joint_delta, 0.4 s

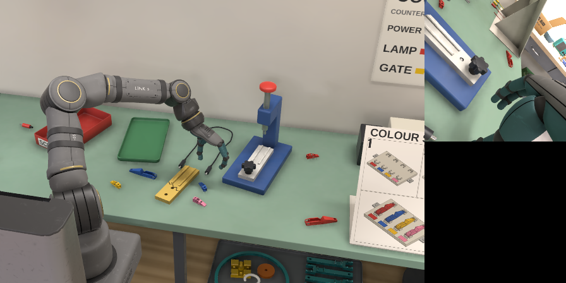R joints -34 51 -71 97 12 57 74, 441 -225 84, -4 1 -100, -28 -96 0, 57, tips 13 4 105, 18 74 105, 3 74 105. Torso joints 513. Base. Camera -762 -463 1010, 80 16 -58, 20 -98 1

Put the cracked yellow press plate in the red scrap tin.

R336498485601499533594501t500500499i500500500m500500500 B500500500
